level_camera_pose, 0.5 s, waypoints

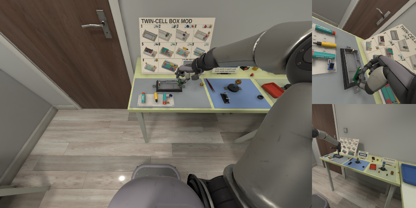R 129 383 424, -9 100 0, -64 -5 77, 1, tips 14 29 90, 16 47 91, 5 37 53, -9 36 47. Base. Camera 455, 0 82 58, 100 0 0
R532596356491600500436495577001t500500500i500500500m500500500r500500500 B500500500

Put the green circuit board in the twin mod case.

R530592360491599505498495600000t501506498i501494496
